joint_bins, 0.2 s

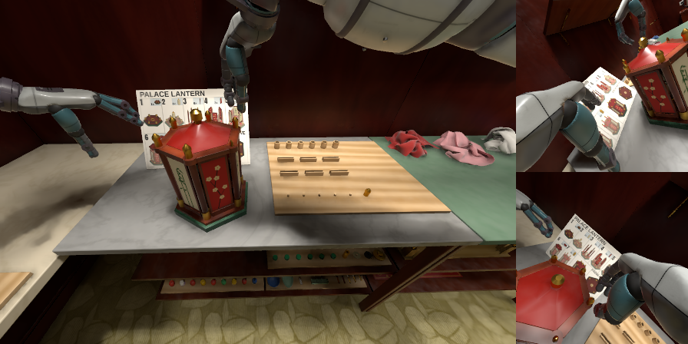R joints 145 33 -81 110 79 -82 59, 707 37 302, 0 3 -100, 94 34 1, 25, tips 21 35 153, 34 79 154, 9 81 154. L joints 113 82 -63 106 115 -50 -28, 725 396 205, 25 -24 -94, -66 66 -35, 119, tips 22 14 152, 30 -130 154, 6 -130 154. Torso joints 272. Base. Head -1 39. Camera 266 -1 432, 78 -2 -63, -2 -100 0

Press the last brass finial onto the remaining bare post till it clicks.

131 142 133 132 136 125 117 53 128 128 128 128 128 128 128 128 128 128 128 128 128 128 128 128 255 128 128 128 128 128 128 128 128 128 129 128 128 128 128 128
